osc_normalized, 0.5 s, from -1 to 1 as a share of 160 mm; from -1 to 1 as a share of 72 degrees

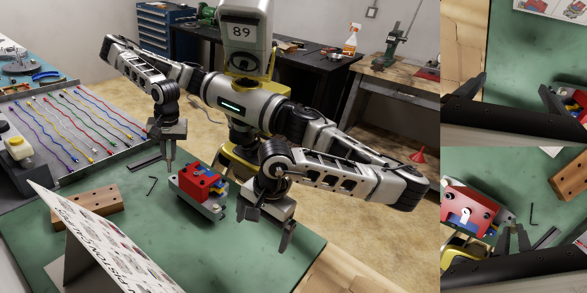R 325 -53 157, 0 0 -100, 70 -71 0, 17. L 350 310 147, 0 0 -100, -1 -100 0, 110. Base. Camera 747 505 664, -63 -54 -56, -67 74 6

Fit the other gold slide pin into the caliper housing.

[-0.044, 0.025, -0.106, 0.000, 0.000, 0.000, 0.83, 0.000, 0.000, 0.000, 0.000, 0.000, 0.000, -1.00, 0.000, 0.000, 0.000]
